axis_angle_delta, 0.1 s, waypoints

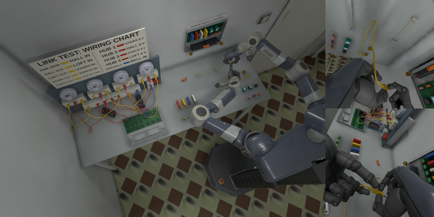R 635 6 292, -11 -13 -98, 42 89 -17, 0, tips 18 35 106, 19 55 108, 7 45 63, -10 43 56, -22 41 51. L 605 18 300, 91 -41 3, 8 25 97, 16, tips 15 -25 124, 15 -69 125, 6 -44 74, -10 -40 66, -22 -39 59. Base. Camera 57 663 1474, 34 -10 -93, -34 -94 -3

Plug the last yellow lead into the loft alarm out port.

right position: 0.0 0.0 0.0; gripper: 0.0; thumb: 0.0 1.1 -0.5; index: 0.2 -1.3 -0.9; middle: 0.0 0.0 0.0; ring: 0.0 -0.1 0.0; little: 0.1 -0.1 0.1
left position: 0.1 0.0 0.0; gripper: 0.5; thumb: 0.0 -0.8 0.0; index: 0.0 0.7 0.0; middle: 0.0 0.0 -0.1; ring: 0.0 0.0 0.0; little: 0.0 0.0 -0.1
base: 0.0 -0.1 0.0
